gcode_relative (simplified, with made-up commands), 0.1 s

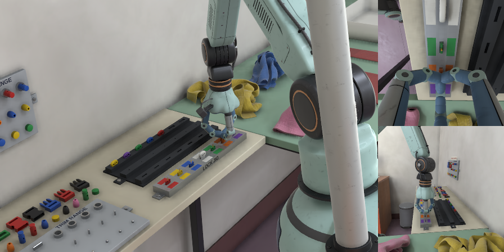R 311 -355 33, 0 0 -100, 69 -72 1, 0, tips 0 -6 131, 5 3 132, -6 3 131. Base. Camera -175 1067 855, 34 -82 -46, -94 -34 -7

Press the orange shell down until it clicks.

G91 G1 X0.4 Y0.0 Z3.6 A0.0 B0.0 C0.0 S18.5
